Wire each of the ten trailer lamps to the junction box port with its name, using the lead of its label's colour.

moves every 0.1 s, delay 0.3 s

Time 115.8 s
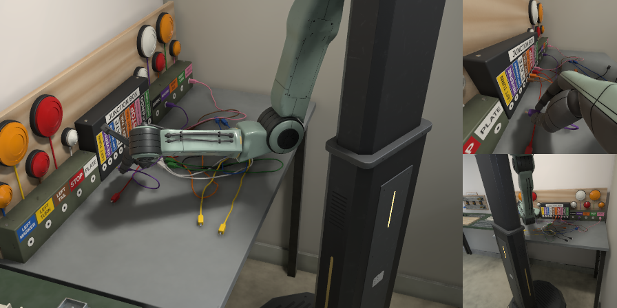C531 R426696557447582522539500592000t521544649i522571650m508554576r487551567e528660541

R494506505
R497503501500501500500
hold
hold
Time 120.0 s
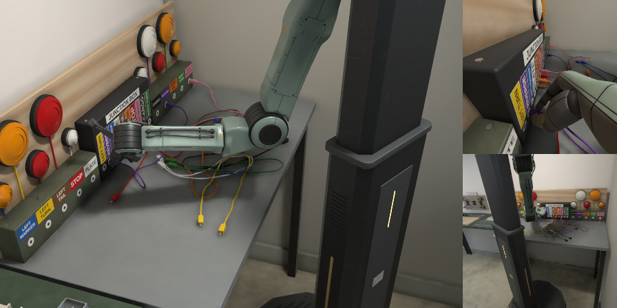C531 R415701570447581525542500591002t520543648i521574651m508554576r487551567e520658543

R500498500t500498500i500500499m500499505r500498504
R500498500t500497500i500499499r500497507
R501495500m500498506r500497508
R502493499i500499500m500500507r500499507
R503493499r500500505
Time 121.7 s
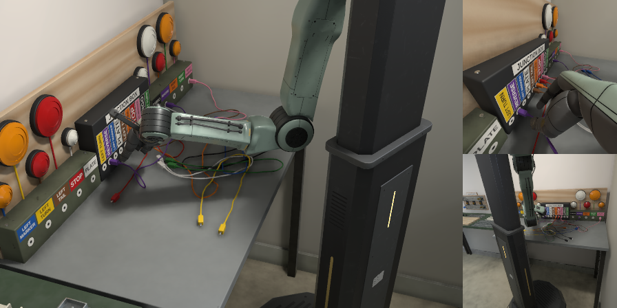C531 R425692565445583511519500598010t520536648i521577650m508552589r487548580e537661546

R500503497500482499500
R499502497500483500500
R499502497500483500500
R499503497500482499500
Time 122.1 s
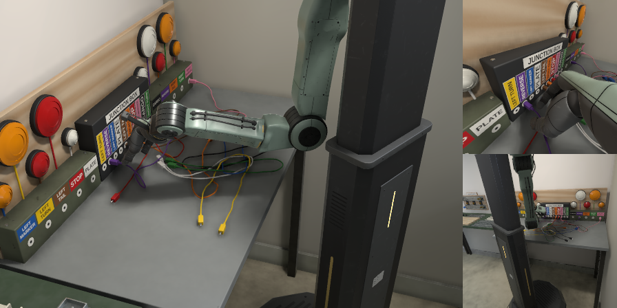C531 R425693563445583496492500600010t520536648i521577650m508552589r487548580e546662548

R499502497500482499500
R499502497500483500500
R499503497500483500500
R499502496501482499500
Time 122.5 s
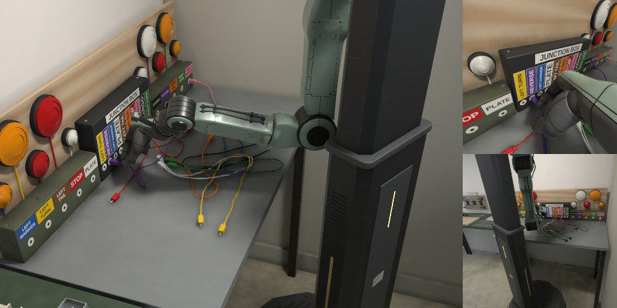C531 R425694561449584482465500594010t520536648i521577650m508552589r487548580e552662549

R498502496501482499500
R498502497500483500500
R498503497500483500500
R498504496501482499500
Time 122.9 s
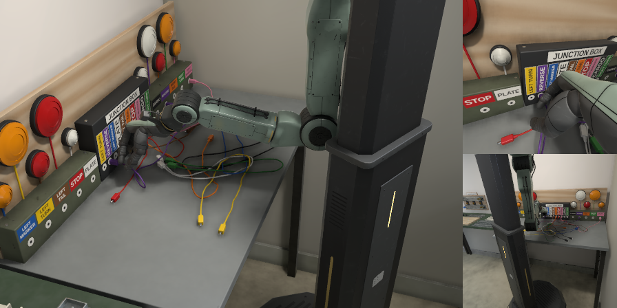C531 R424696559457585469442500581010t520536648i521577650m508552589r487548580e555662548

R498504496501482499500
R498504496501482500500
R498503496501483500500
R499503497501484500500
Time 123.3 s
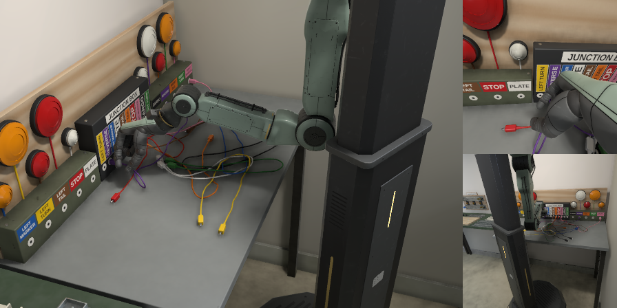C531 R424697557468586460422500563010t520536648i521577650m508552589r487548580e552662548

R499502497501486500500
R499502498500491500500
R499501499500495499500
R500500499500497500500
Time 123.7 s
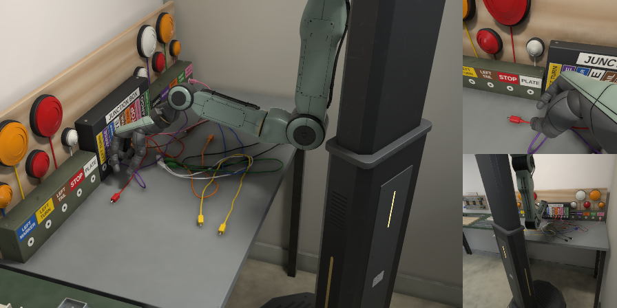C531 R423698555479586454409499541010t520536648i521577650m508552589r487548580e547662550

R500500499500499500500
hold
hold
R499503494
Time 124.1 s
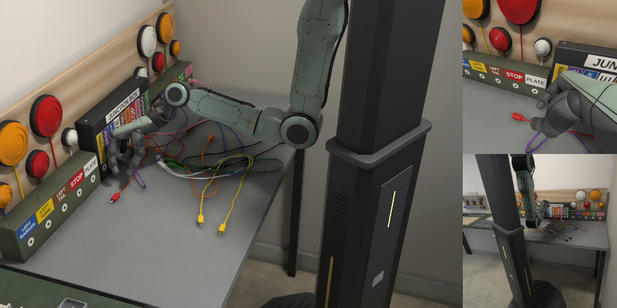C531 R423699554484587453405499531010t520536648i521577650m508552589r487548580e544662551

R497507488
R495513480500501500500
R493516475500502500500
R495517479
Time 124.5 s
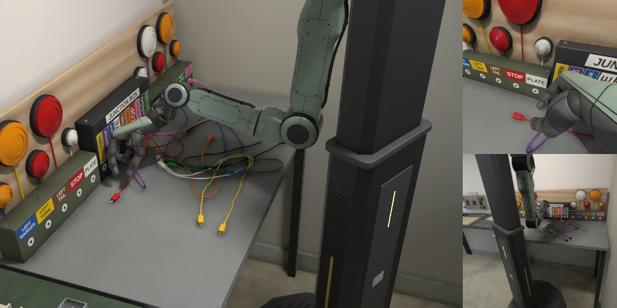C531 R423699553484587453405500531010t520536648i521577650m508552589r487548580e544662550

R496515487500501500500
R498511494
R500506498
hold
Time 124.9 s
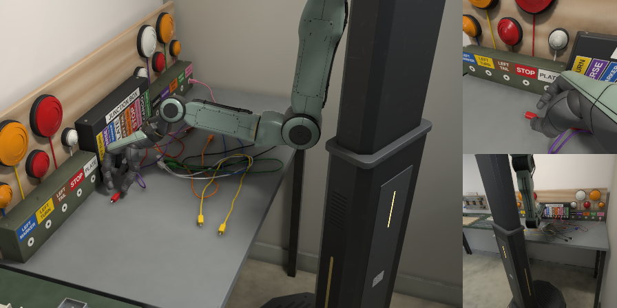C531 R420706544484587453405500532010t520536648i521577650m508552589r487548580e544662550

R500501500
hold
Rt500504500i500496500
R500500500
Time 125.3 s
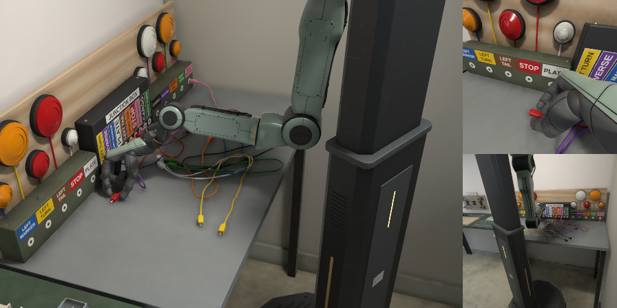C531 R420709542484587453406500533010t520536648i521577650m508552589r487548580e544662550

Ri501496500
Rt500503500i501496500
Ri501496500
Rt500503500i500496500
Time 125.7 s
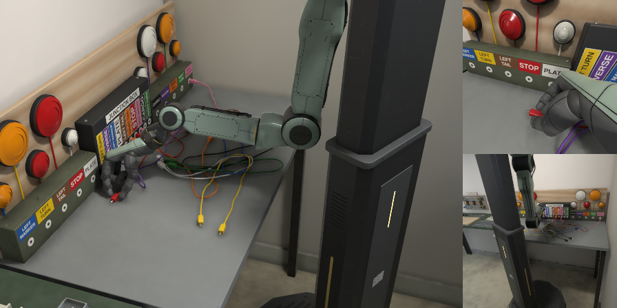C531 R420709542484587453406500533005t520539648i521574650m508552589r487548580e544662550

Rt500501500i500498500
Rt501508498i501492497m500500498r500500498
Rt501514495i502486494m500499496r500500496
Rt501516494i502484494
Rt502516495i503485495m500500496r500500496
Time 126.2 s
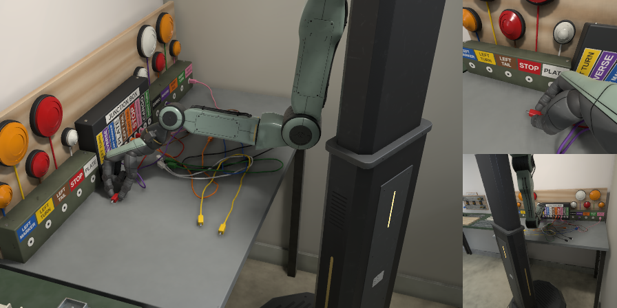C531 R420709542483587453406500533002t520541649i521571650m508552590r487548580e544662550

R500501500t502516495m500500496r500500497
Rm500500496r500500497
R500500500i502484494m500500496r500501497
R500496500
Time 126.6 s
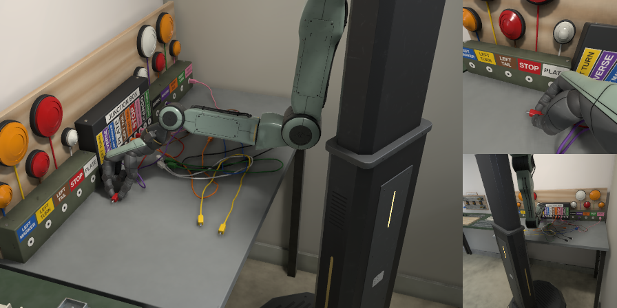C531 R420709542484587453406500533000t519542648i522569650m508552585r487548575e544662550

R500490500t502515495m500500496r500501497
R500482500
R500477500m500501497r500501497
R500480500
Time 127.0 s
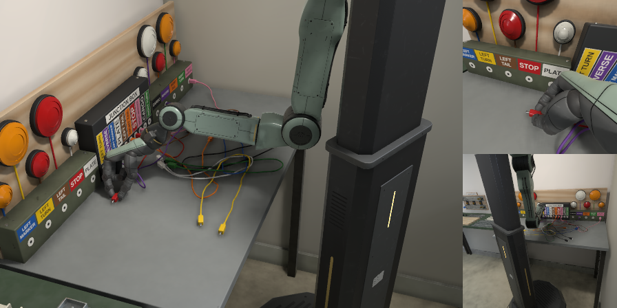C531 R420709542484587453406500533000t519542648i522570650m508552580r487549572e544662550

R500487500
R500494500m500501499r500502499
hold
hold
